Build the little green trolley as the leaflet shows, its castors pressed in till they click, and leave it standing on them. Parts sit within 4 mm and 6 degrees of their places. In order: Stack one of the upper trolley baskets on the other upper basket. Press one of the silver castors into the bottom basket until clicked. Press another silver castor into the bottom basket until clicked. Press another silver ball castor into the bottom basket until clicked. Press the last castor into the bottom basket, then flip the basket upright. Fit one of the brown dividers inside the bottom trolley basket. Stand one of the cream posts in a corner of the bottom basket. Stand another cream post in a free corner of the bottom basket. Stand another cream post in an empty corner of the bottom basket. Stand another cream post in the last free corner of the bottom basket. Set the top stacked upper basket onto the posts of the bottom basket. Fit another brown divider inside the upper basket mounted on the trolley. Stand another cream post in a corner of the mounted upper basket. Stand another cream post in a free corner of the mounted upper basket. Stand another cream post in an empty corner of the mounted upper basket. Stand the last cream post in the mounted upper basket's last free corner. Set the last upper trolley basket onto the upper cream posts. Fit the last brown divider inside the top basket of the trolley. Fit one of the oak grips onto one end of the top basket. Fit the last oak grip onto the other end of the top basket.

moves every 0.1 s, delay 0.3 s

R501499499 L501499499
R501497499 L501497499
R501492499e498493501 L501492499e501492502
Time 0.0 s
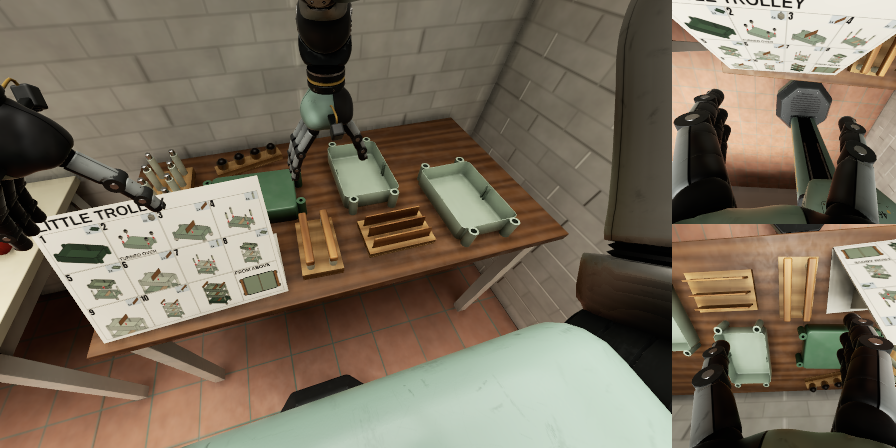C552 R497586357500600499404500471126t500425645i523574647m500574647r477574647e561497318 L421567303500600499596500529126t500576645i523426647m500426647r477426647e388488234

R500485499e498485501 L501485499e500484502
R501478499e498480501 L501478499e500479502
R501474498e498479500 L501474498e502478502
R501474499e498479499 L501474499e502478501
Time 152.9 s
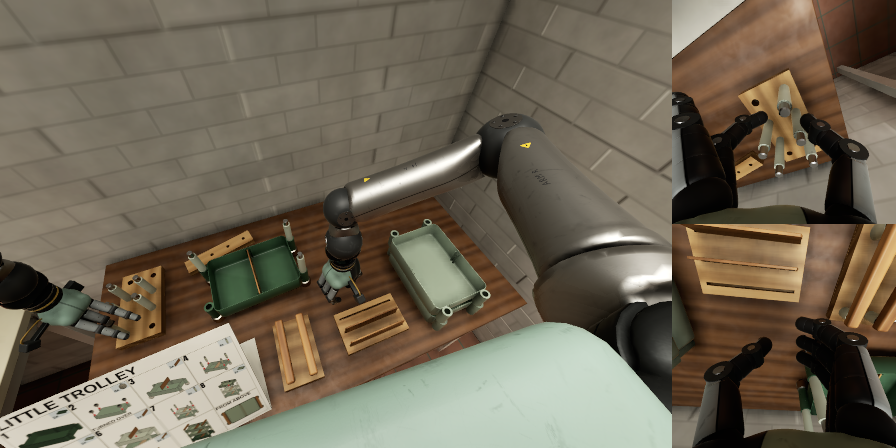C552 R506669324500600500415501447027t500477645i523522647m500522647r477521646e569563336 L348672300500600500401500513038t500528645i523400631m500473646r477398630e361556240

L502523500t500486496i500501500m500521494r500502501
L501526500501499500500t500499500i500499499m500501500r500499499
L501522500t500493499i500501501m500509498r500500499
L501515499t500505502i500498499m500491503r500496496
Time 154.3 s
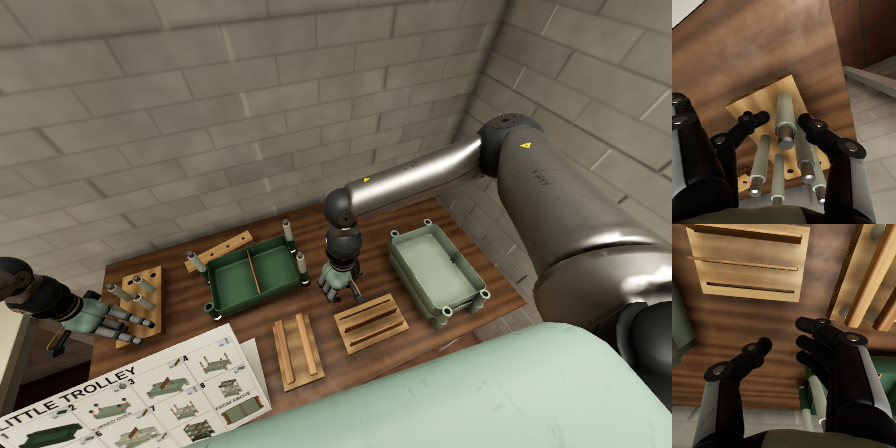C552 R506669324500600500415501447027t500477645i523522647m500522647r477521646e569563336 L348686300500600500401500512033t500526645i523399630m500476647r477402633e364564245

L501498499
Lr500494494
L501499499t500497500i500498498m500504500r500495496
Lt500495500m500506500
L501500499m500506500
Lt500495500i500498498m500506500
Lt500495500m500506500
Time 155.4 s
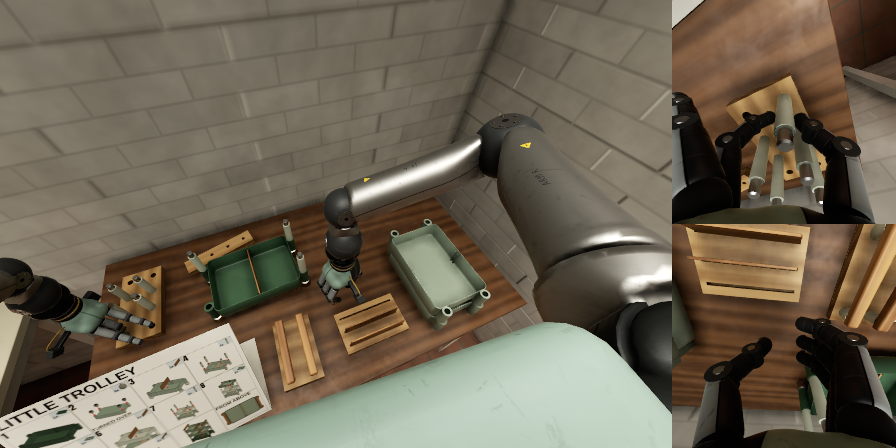C552 R506669324500600500415501447027t500477645i523522647m500522647r477521646e569563336 L348687300500600500401500512019t500520645i523400631m500483648r477397629e364564245

Lt500460472i500505504m500554450r500506505
L502492500t500460473i500505504r500506505
L503481500i500505504r500506505
L512475502t500462474i500505503r500507505
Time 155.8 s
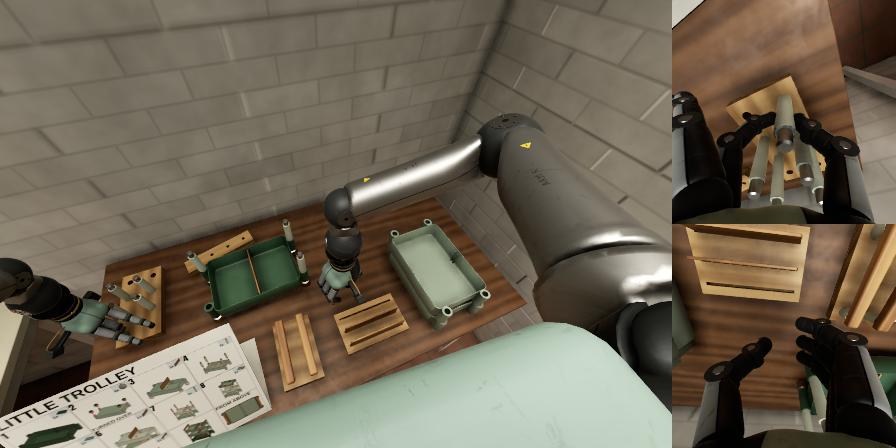C552 R506669324500600500415501447027t500477645i523522647m500522647r477521646e569563336 L348687300500600500401500512014t500517644i523405636m500485646r477403634e364564245

L528476506r500507505
L540479509i500503502
L545482510i500506503r500504502
L547483511499499500500
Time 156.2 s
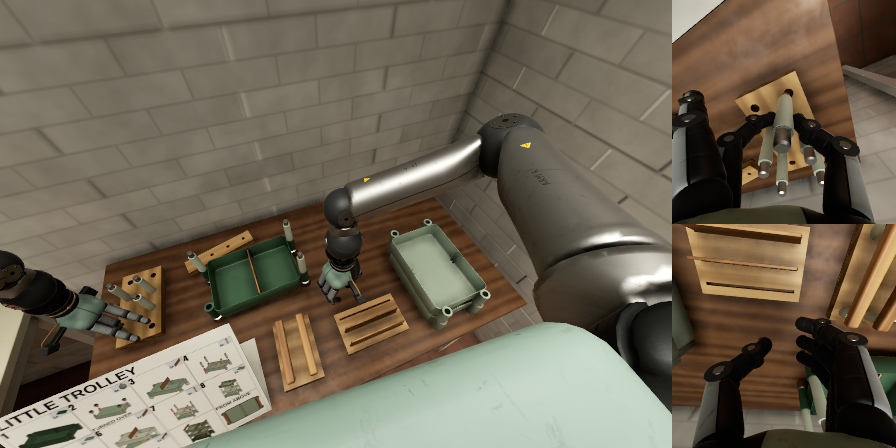C552 R506669324501600500415501447027t500477645i523522647m500522647r477521646e570563336 L356677302500600501401500512014t500516643i523411640m500485646r477411640e362559243

L547483511e506492516
L547483511i500505502r500504502
L548483511t500462475i500505502r500505503
L546483509500499500500
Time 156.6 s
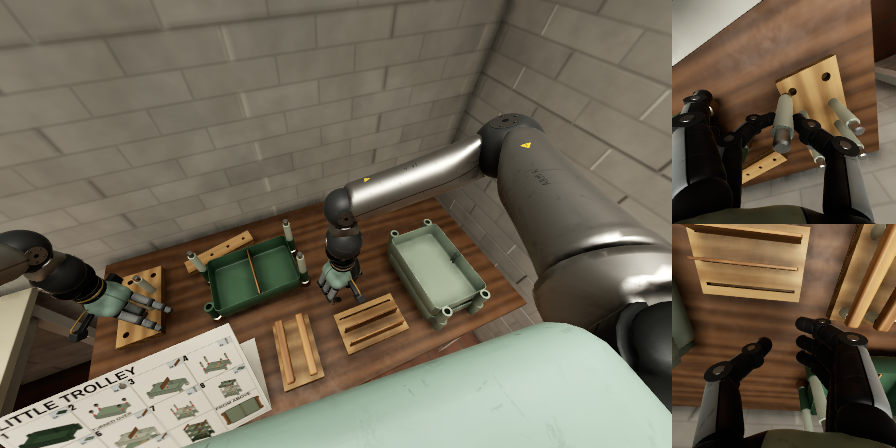C552 R506670324501600500415501447027t500477645i523522647m500522647r477521646e569564336 L373672306500600500401500512014t500516643i523417643m500485646r477414641e363557246

L546482510
L546483511e512494525
L544484510e514493527
L538485509500499500500
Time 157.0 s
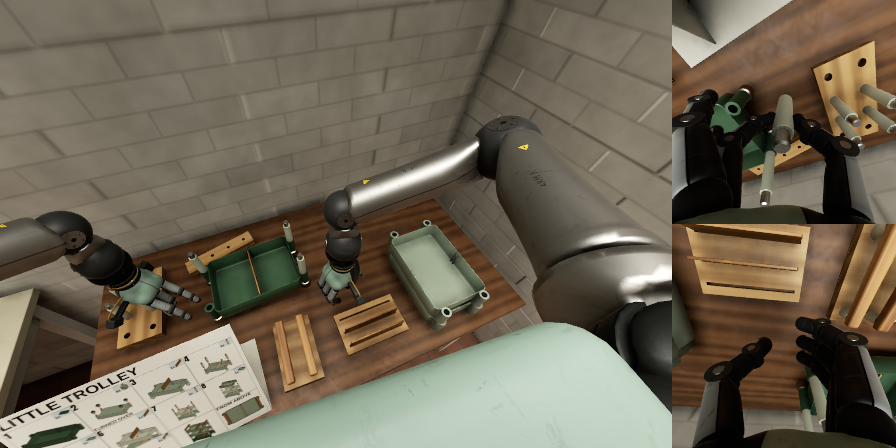C552 R506671324500600500415501447027t500477645i523522647m500522647r477521646e569564336 L394665311500600500401500511014t500516643i523421644m500485646r477419644e366556253

L530488507
L520493503
hold
hold
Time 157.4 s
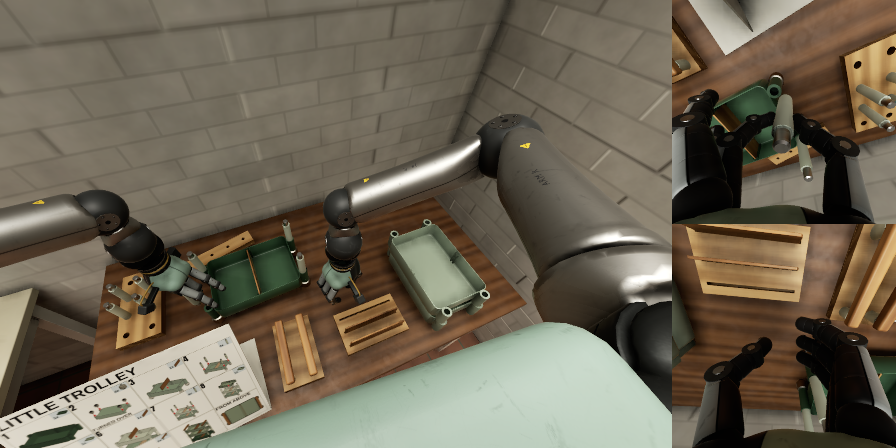C552 R505670323500600500415500447027t500477645i523522647m500522647r477521646e569564336 L410659316499600500400499510014t500516643i523421644m500485646r477419644e371553262

L500499499
hold
L500503499500500498500
L499510497500500496500
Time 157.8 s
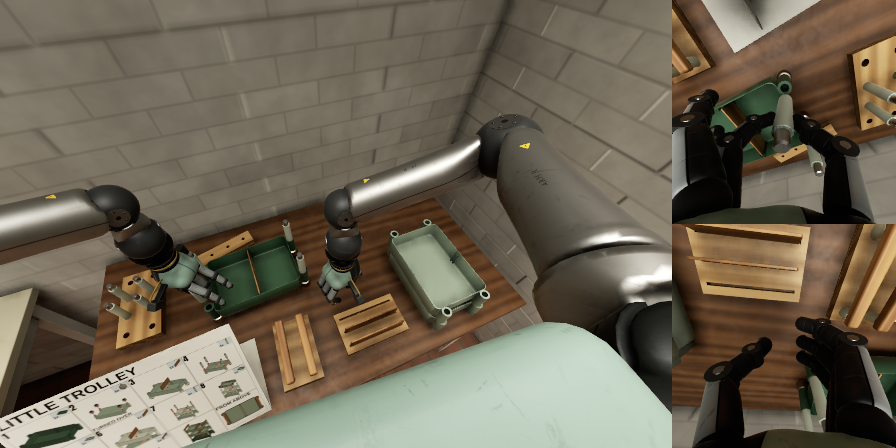C552 R506670324500600500415501447027t500477645i523522647m500522647r477521646e569564336 L412658316500600500400500510014t500516643i523421644m500485646r477419644e372553264

L498514496499500496500
L499513497
L500511498500500499500
L501509499
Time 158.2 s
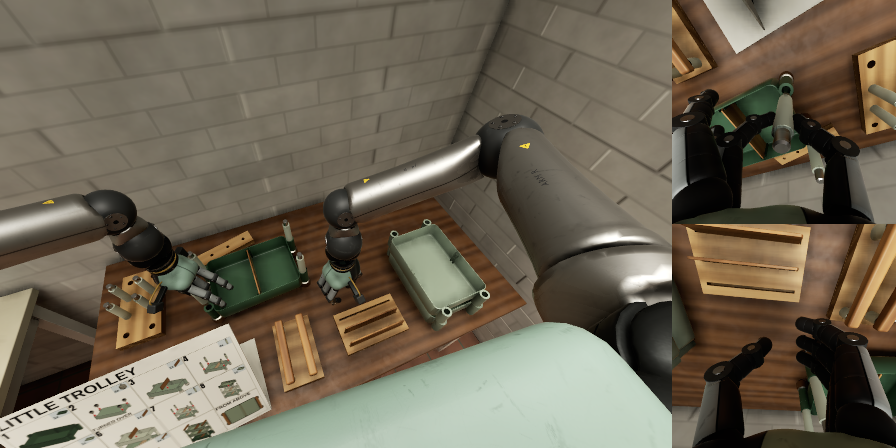C552 R505670324500600500415501447027t500477645i523522647m500522647r477521646e569564336 L411662315504600499401504510014t500516643i523421644m500485646r477419644e371555262

L501508499
L501508499
L501509499
L501509499
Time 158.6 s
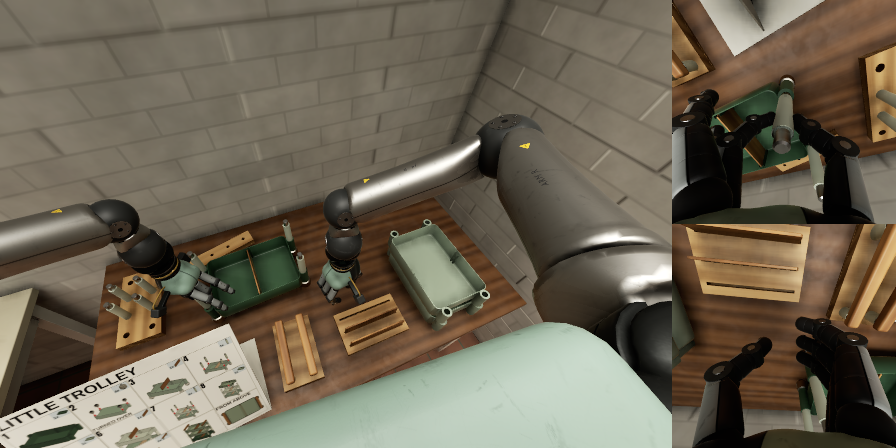C552 R506670324500600500415501447027t500477645i523522647m500522647r477521646e569564336 L411667315505600499401505510014t500516643i523421644m500485646r477419644e371558262

L501506500
hold
L500504499
hold
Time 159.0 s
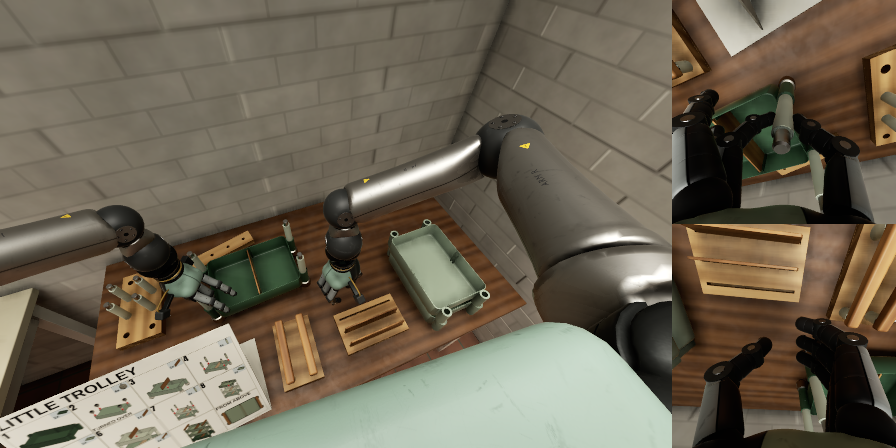C552 R505670324500600500415501447027t500477645i523522647m500522647r477521646e569564336 L411670316505600499401505510014t500516643i523421644m500485646r477419644e371560263

hold
Lt500479490m500535480
L501503499t500501500m500501500
Lm500501500
Lm500501500
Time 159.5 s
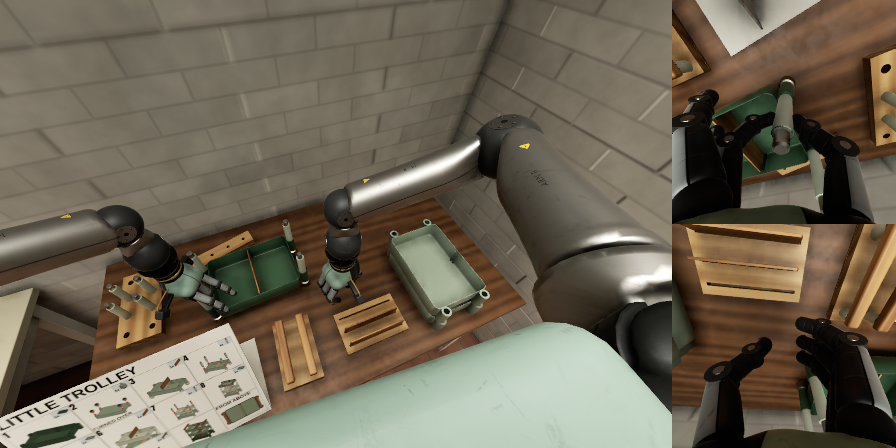C552 R505670324500600500415501447027t500477645i523522647m500522647r477521646e569564336 L411670316505600499401505510016t500517643i523421644m500484646r477419644e371560263

Lt500500499m500501500
Lt500501500m500500499
Lt500504500i500498499m500496499r500499499
L500497499t500511501i500488494m500490499r500489493
L500489499t500512501i500483490m500490500r500487492
